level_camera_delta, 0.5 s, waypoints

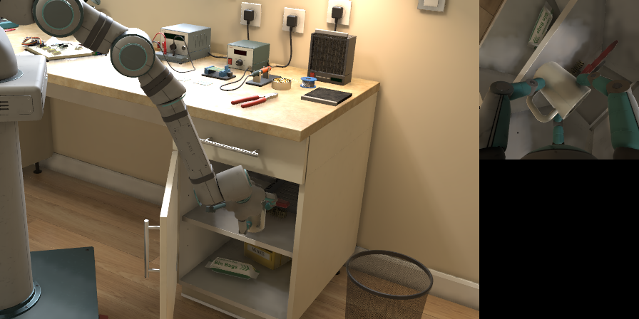R 79 839 1655, 21 65 73, 19 -76 63, 76, tips 0 -41 178, 45 23 178, -46 23 179. Camera 1267, 2 37 93, 100 -5 0

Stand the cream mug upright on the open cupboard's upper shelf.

R514504521500503500485t500501499i476499494m524499494
